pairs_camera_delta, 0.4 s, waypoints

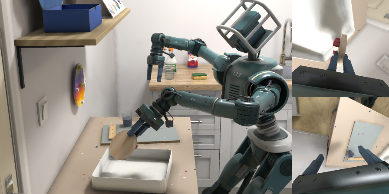R 42 -96 2214, -11 99 7, 43 11 -90, 110. L -51 146 1620, -70 71 5, -57 -52 -64, 17. Base. Camera 766, -2 -96 -29

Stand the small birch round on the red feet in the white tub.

R: position x=+0 y=+0 z=+0 | L: position x=-14 y=+17 z=-28 rotation rx=-14.1 ry=+3.2 rz=-0.2 grip=-17 | base forward=+0 left=+0 turn_left=+0.0
